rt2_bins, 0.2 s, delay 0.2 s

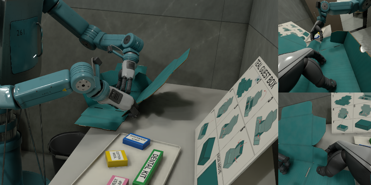R 556 -138 40, -5 74 -67, 98 -10 -18, 37, tips 15 22 124, 21 74 125, 4 73 125. L 499 46 18, -23 -13 -96, -41 91 -2, 67, tips 17 -4 124, 21 -87 126, 6 -84 123. Camera 746 -1101 456, -14 93 -34, 98 17 7

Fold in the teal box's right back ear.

0 119 138 133 107 134 138 255 129 135 126 128 123 127 128 125 127 128 128 128 128 128 128 78 128 128 128 128 128 128 128 128 128
